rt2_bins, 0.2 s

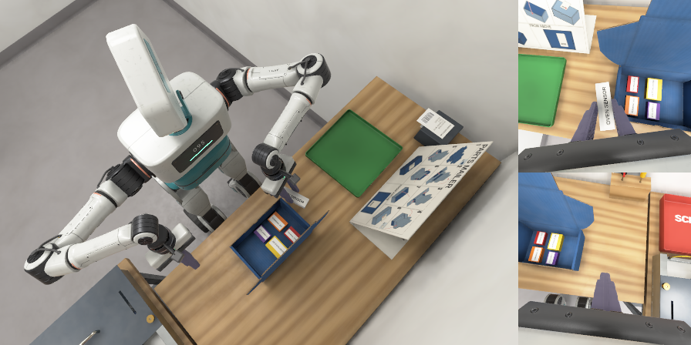R 391 -267 199, 34 -1 -94, -4 -100 0, 0. L 450 118 136, 32 9 -94, 25 -97 -1, 33. Base. Camera 655 -131 1212, -30 20 -93, 72 69 -8

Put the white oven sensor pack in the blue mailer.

0 128 128 128 128 128 128 255 135 76 130 128 127 111 209 128 128 128
